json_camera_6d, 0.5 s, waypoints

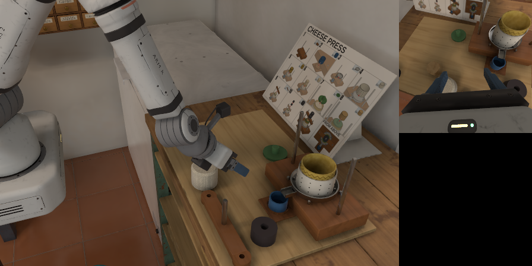R 73 70 887, 52 36 78, 65 42 -63, 86. Camera 694, -1 -81 -58
{"arm": {"position": [0.073, 0.070, 0.887], "rotation": [0.551, -0.834, 0.015, 0.655, 0.422, -0.627], "gripper": 0.086}}

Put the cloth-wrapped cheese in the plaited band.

{"arm": {"position": [0.002, 0.064, 0.913], "rotation": [0.482, -0.871, 0.095, 0.770, 0.369, -0.521], "gripper": 0.086}}
